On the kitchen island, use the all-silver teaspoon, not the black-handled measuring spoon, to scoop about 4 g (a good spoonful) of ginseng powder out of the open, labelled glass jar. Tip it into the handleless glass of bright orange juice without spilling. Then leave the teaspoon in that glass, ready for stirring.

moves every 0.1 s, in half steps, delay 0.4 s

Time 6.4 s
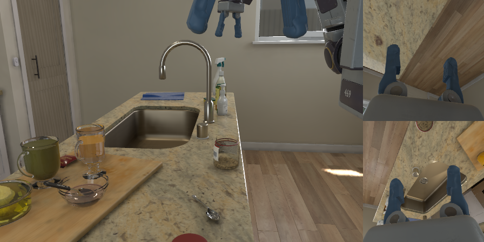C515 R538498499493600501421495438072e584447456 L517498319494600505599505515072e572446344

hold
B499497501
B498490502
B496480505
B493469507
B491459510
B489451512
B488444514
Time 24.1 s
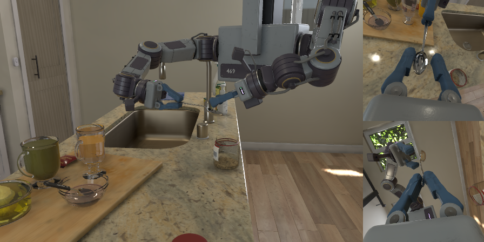C515 R501540450587519454484598509001e471512535 L522537439420543542547500588026e597483452

R506496564522504528500
R513494577525504534500
R520494584527506536500
R525494587527506538500
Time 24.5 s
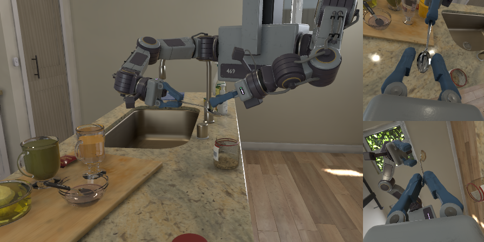C515 R501539454584527454477596514001e469505539 L522537439420543542547500588026e597483452

R529496586529506537500
R532498583530506539500
R538498580530508539500
R542500580528508539500
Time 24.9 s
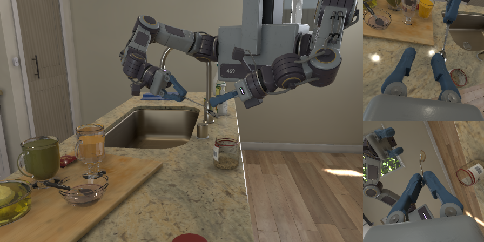C515 R504539465577546455462589526001e468490547 L522537439420543542547500588026e597483452

R547502575528508539500
R552506570528508539500
R559512556526508540500
R564516545526510538500
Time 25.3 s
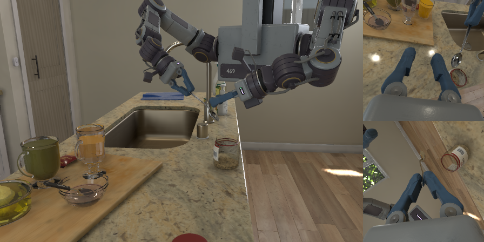C515 R509538479562568461446573542001e474472556 L522537439420543542547500588026e597483452

R561520529523510536500
R554522516520508531500
R542520504515506524500
R530514498509504515500
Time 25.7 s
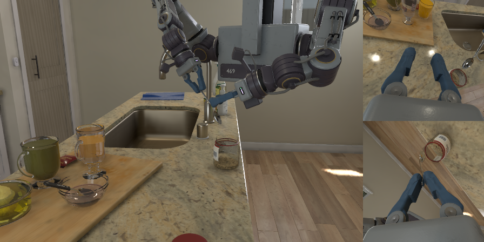C515 R520540491540587472433549556001e488457558 L522537439420543542547500588026e597483452

R518508497
R508504499503500504500
hold
R500500500
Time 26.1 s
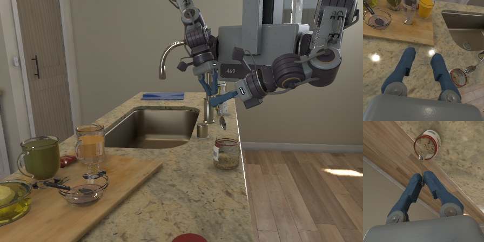C515 R527543493524595479429532563001e500452551 L522537439420543542547500588026e597483452

hold
hold
R502510498503500506500
R504524497508500511500
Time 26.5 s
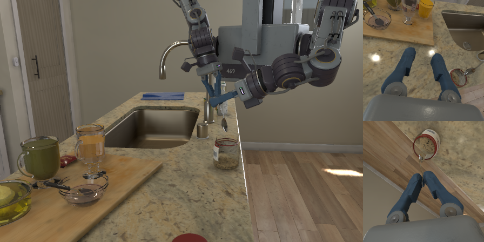C515 R528544493523595480429530563001e501452550 L522537439420543542547500588026e597483452

R507548497516500517500
R507566497521502523500
R507580497521500523500
R504584497518500521500
R504580497514500518500
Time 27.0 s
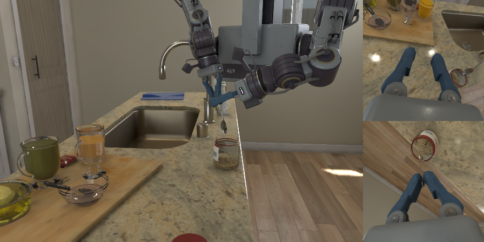C515 R529547493518597484427524565001e504452546 L522537439420543542547500588026e597483452

R502568498511500514500
R504550499508500511500
R502534500
R504520497498500500500
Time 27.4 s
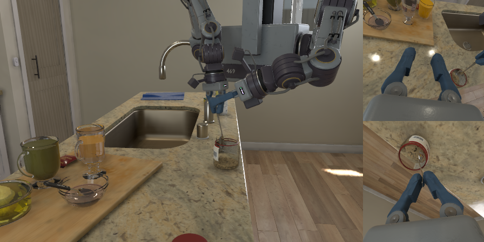C515 R530559492507600495426508566001e511457535 L522537439420543542547500588026e597483452

R505512495490500492500
R509508492482500481500
R508510490474502472500
R512512488474500468500
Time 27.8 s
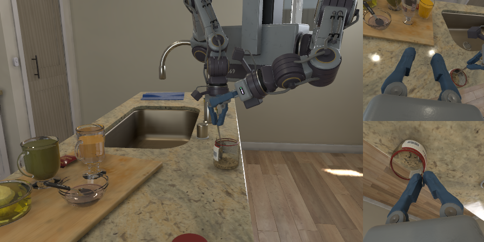C515 R530568492501600499425501567001e516462527 L522537439420543542547500588026e597483452

R514512487474500470500
R514510487477500474500
R510510490479500475500
R502510498482500479500
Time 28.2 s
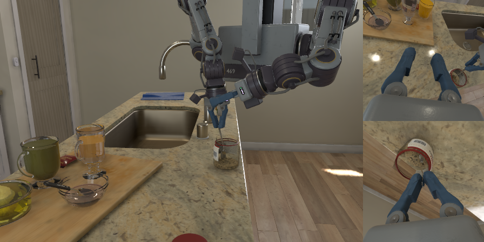C515 R532570490514598487427519566001e508464527 L522537439420543542547500588026e597483452

R495510505484500483500
R490508510485500485500
R488508510485500487500
R490508510490500488500
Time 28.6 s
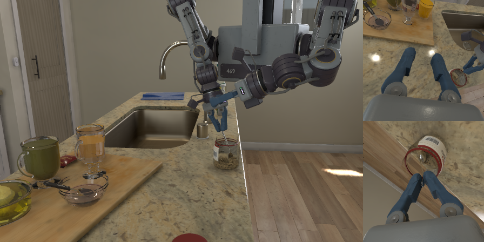C515 R534572489527593476430536562001e501467527 L522537439420543542547500588026e597483452

R491506508492500489500
R493502505494500491500
R493498505493500493500
R491496508492500491500
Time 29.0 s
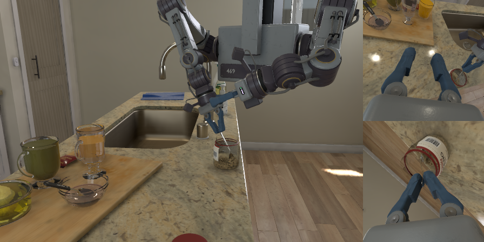C515 R532573490535588468434547558001e493471529 L522537439420543542547500588026e597483452

R490492510488500488500
R486490513484500481500
R483488516479500477500
R477488519477500474500
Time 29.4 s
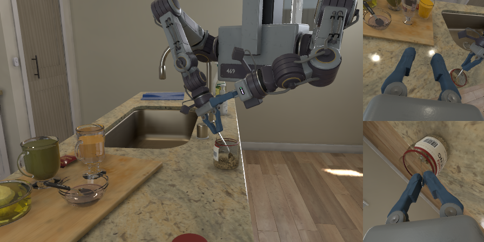C515 R531573491540584464437554556001e487474532 L522537439420543542547500588026e597483452

R475486521474500472500
R474486523474500468500
R472484526472500469500
R472478524472500471500
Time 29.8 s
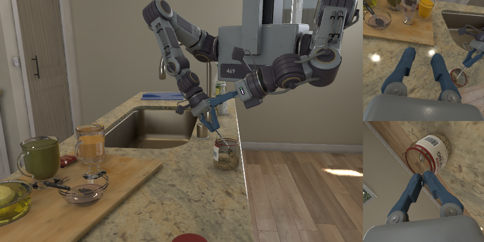C515 R528572493548576457443564551001e480477537 L522537439420543542547500588026e597483452

R474470521475502474500
R473458517482502481500
R468448514490506488500
R454440513495510493500
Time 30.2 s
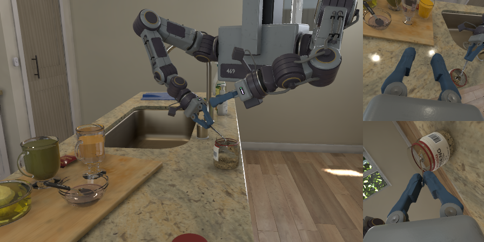C515 R524569497560559447456580540001e469485549 L522537439420543542547500588026e597483452

R435438512500514498500
R411444513502520500500
R391452515504524501500
R377464517504526501500
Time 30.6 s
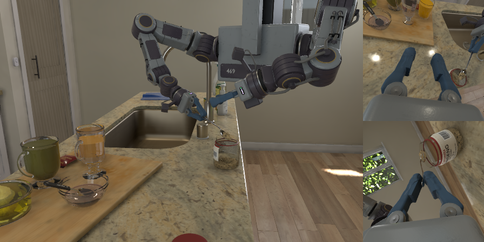C515 R518560501564547439466588532001e465486565 L522537439420543542547500588026e597483452

R369474519504526501500
R367482519502528502500
R365486518502528502500
R363490520502528502500e508490511
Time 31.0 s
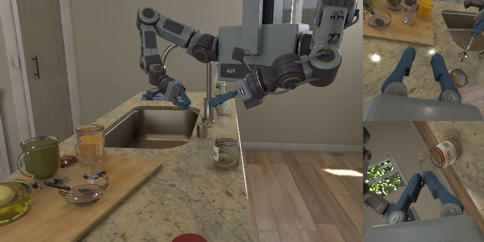C515 R504553503557547433470588536001e467480577 L522537439420543542547500588026e597483452

R361492520502528502500e503492495
R361496520502528502500
R363498520500530502500
R363502520500530502500
